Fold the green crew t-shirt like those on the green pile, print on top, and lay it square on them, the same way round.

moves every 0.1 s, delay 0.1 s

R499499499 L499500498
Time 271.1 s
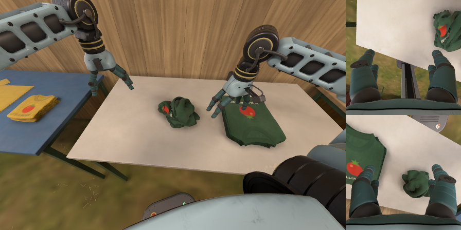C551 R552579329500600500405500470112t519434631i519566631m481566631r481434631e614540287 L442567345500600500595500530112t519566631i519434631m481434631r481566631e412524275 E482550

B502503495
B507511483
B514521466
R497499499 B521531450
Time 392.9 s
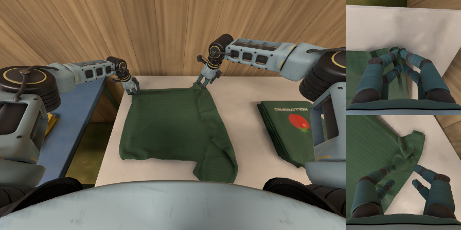C558 R545611374501598520576486564040t519472631i519528631m481528631r481472631e588540301 L441634382509597521501479598000t519500629i519488633m481493632r481504631e413551303 E500558

R498503483495519502500
R498504483495519502500
R498504483495519502500e498499501
R498504483495520502500e498499501
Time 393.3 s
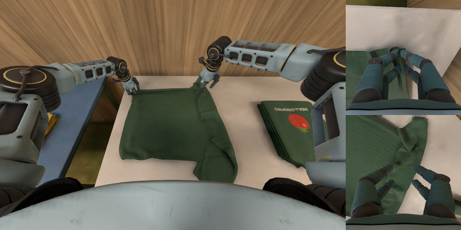C558 R544612368502599514588491546040t519472631i519528631m481528631r481472631e588540301 L441634382509597521501479598000t519500629i519488633m481493632r481504631e413551303 E500558

R497503483495520502500e499499500
R498503483495519502500
R498504483495519503500
R498504483495519503500
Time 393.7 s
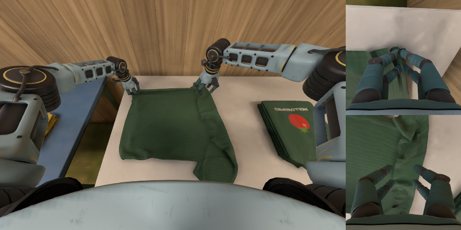C558 R543613363503600508597495525040t519472631i519528631m481528631r481472631e589539301 L441634382509597521501479598000t519500629i519488633m481493632r481504631e413551303 E500558

R498504484495519502500
R498504484495519502500
R498503487496515502500
hold
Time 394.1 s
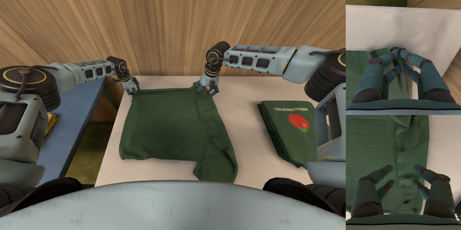C558 R542615358501600502600499503040t519472631i519528631m481528631r481472631e590539300 L441634382509597521501479598000t519500629i519488633m481493632r481504631e413551303 E500558

R500500496
hold
hold
R501508496t500502500i500498500m500497500r500503500
R502516494t500505500i500495500m500495500r500505500
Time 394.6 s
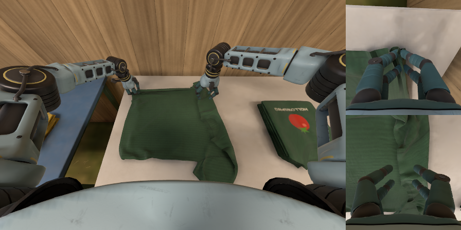C558 R542615356500600501600500498040t519472631i519528631m481528631r481472631e591539300 L441634382509597521501479598000t519500629i519488633m481493632r481504631e413551303 E500558

R502523492
R503525492t500507498i500488497m500489497r500512497
R503526492499500500500t500501500i500499500m500498500r500502500
R502525492m500501500r500499500e497507502
